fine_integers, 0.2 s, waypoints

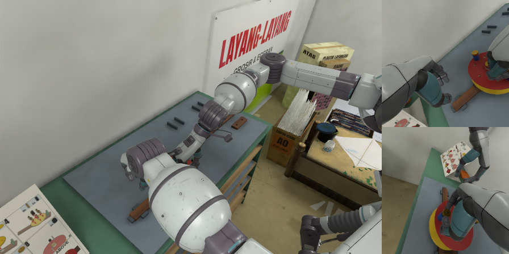R 720 220 950, 0 0 -100, 56 83 0, 9, tips 23 36 133, 26 77 136, 9 55 87. L 833 373 1002, -1 0 -100, -89 45 1, 34, tips 21 -31 153, 34 -85 154, 9 -86 154. Base. Camera 499 808 1677, 27 -73 -63, -92 -39 7
71978,21999,94972,-9255,-30015,6,909,2303,3634,13346,2640,7659,13564,853,5508,8691,83289,37325,100182,16418,-26653,-145,3392,2088,-3100,15319,3385,-8507,15423,907,-8557,15436,0,0,0

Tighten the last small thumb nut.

71918,22085,95002,-9261,-30020,22,1356,2258,3385,13291,2845,8067,13508,854,5508,8667,83276,37350,100184,16418,-26653,-142,3377,2098,-3108,15321,3382,-8511,15421,903,-8606,15435,13,5,1
